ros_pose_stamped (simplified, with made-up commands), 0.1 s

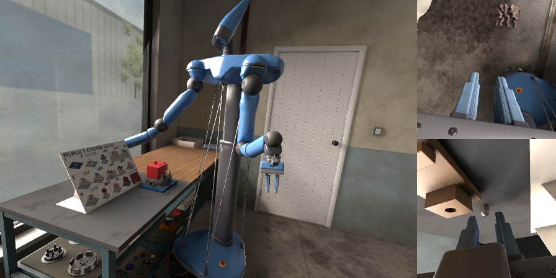R 593 -522 30, 64 8 -77, -13 99 0, 26. L 286 471 183, 10 14 -98, 26 -96 -11, 24. Base. Camera 1111 738 527, -78 -60 -17, -62 78 8
right_pose: {position: {x: 0.5930, y: -0.5218, z: 0.0298}, orientation: {x: -0.063, y: 0.937, z: 0.021, w: 0.342}}
right_gripper: {position: 0.0261}
left_pose: {position: {x: 0.2865, y: 0.4707, z: 0.1831}, orientation: {x: -0.988, y: -0.129, z: -0.061, w: 0.064}}
left_gripper: {position: 0.0242}
base: {forward: 0.0000, left: 0.0000, turn_left: 0.000}

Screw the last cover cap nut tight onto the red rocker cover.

right_pose: {position: {x: 0.5920, y: -0.5213, z: 0.0225}, orientation: {x: -0.063, y: 0.938, z: 0.021, w: 0.342}}
left_pose: {position: {x: 0.2863, y: 0.4707, z: 0.1831}, orientation: {x: -0.988, y: -0.129, z: -0.061, w: 0.065}}
base: {forward: 0.0001, left: 0.0000, turn_left: 0.000}
